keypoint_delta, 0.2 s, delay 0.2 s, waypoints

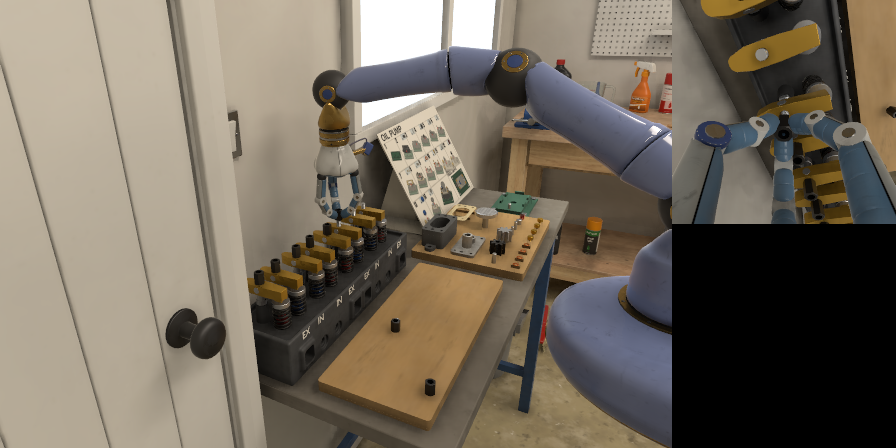R -10 408 1000, 1 100 4, 20 4 -98, 9, tips 0 -13 145, 11 6 145, -10 5 145. Base. Camera 594, -1 40 92, 100 3 0

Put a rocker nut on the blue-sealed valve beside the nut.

R499512499503499514499500488t500524485i470482475m530483475 B500500499
